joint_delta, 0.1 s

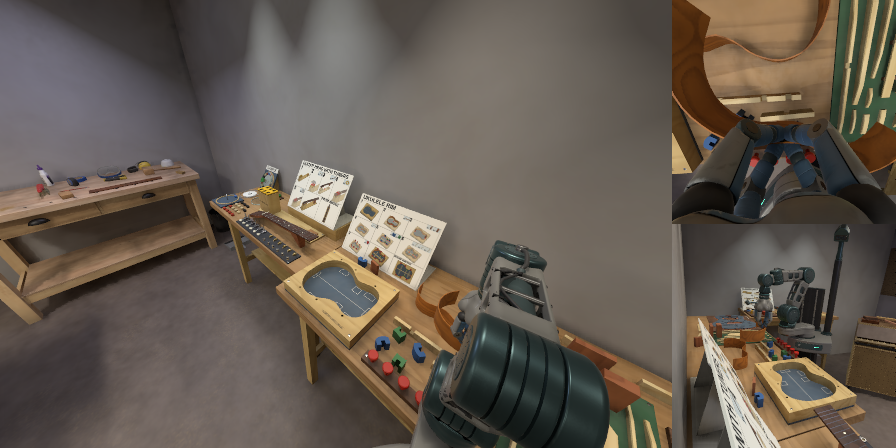R joints 43 2 -31 138 4 74 145, 300 -245 162, -2 0 -100, -97 23 2, 0, tips 0 -10 156, 11 0 156, 0 9 157, -10 0 156. Torso joints 577. Base. Head -9 31. Camera 29 148 712, 85 -14 -52, -16 -99 0

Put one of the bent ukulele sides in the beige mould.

R499500500500501501500500t500527481i461500466m500460465r539499466 B500500512
